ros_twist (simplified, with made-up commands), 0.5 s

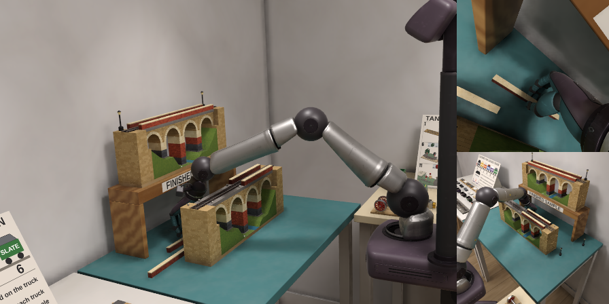R 706 193 19, -17 1 -99, 98 -6 -17, 7, tips 15 35 124, 23 57 125, 6 57 126, -9 40 58, -21 40 53. Camera -161 1477 643, 46 -86 -23, -88 -46 -6

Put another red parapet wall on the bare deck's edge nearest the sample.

twist: {linear: {x: -0.017, y: 0.000, z: 0.077}, angular: {x: 0.01, y: -0.05, z: 0.00}}
gripper: {position: 0.000}
thumb: {thumb_x: 0.000, thumb_y: 0.000, thumb_z: 0.000}
index: {index_x: 0.000, index_y: 0.000, index_z: 0.000}
middle: {middle_x: 0.000, middle_y: 0.000, middle_z: 0.000}
ring: {ring_x: -0.002, ring_y: 0.001, ring_z: -0.001}
little: {little_x: -0.001, little_y: 0.002, little_z: -0.002}
